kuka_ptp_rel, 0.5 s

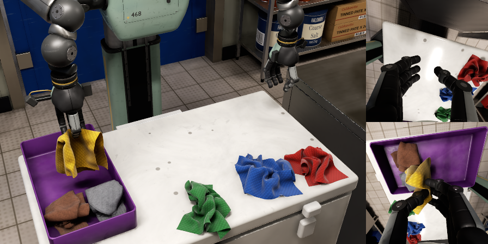R joints 138 42 -143 90 -74 34 -52, 553 -386 1065, -1 0 -100, -100 3 1, 0, tips 0 -4 143, 23 5 145, 0 14 148, -23 6 145. L joints 130 45 -133 111 -69 21 -21, 501 291 993, 0 1 -100, 99 17 0, 28, tips 0 24 145, 23 -22 146, 0 -22 146, -23 -22 147. Torso joints 716. Base. Camera 1491 -527 1780, -72 34 -60, 43 90 0

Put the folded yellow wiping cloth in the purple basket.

R: PTP_REL {A1 -6.23, A2 5.40, A3 3.44, A4 0.86, A5 1.25, A6 -7.36, A7 -2.36}
L: PTP_REL {A1 0.08, A2 0.07, A3 0.01, A4 0.11, A5 -0.04, A6 -0.01, A7 0.04}
L: GRIP(27.7)
